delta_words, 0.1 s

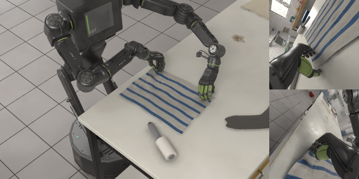R 42 1383 1602, 18 98 -11, 76 -7 65, 0, tips 14 46 122, 23 56 127, 4 46 124, -12 48 121, -28 49 109. L 286 1404 1416, 19 95 -26, 69 7 72, 60, tips 15 -9 124, 21 -84 125, 4 -84 125, -13 -85 121, -28 -86 109. Camera 1421, -4 69 72, 100 6 0

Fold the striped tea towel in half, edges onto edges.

R right 0 open 1t503510496i498488496m500498498r500500500l500500500 L down 5 tipaway 0 open 1t500500500i500500500m500500500r500500500l500501500
